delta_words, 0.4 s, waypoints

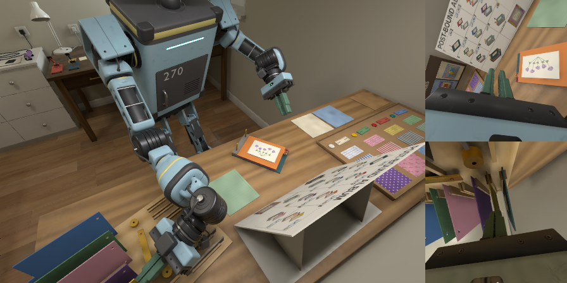R -167 499 102, -69 36 -63, 67 -1 -74, 1. L 245 417 588, 24 54 -81, -51 78 37, 10. Base. Camera 600, -2 69 73, 100 3 0

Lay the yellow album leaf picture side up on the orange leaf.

R right 13 up 38 away 17 tipaway 0 close 1 L right 0 B500500500
